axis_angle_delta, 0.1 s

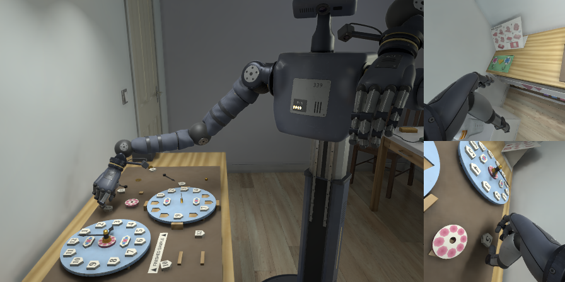R 554 -577 38, 16 -25 -95, 85 52 0, 19, tips 17 23 107, 17 71 108, 6 44 74, -10 40 66, -21 39 59. L 476 268 456, 0 0 -100, -100 0 0, 96, tips 15 12 123, 21 -106 124, 4 -106 125, -12 -107 122, -28 -104 102. Base. Camera 1042 403 607, -71 -64 -30, -66 75 -2

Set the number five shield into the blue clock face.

right position: -0.1 0.1 -1.1; gripper: 1.9; thumb: 0.0 -0.1 0.0; index: -0.1 0.0 0.0; middle: 0.0 0.0 0.0; ring: 0.0 0.0 0.0; little: 0.0 0.0 0.0
left position: 0.0 0.0 0.0
base: 0.0 0.0 0.0
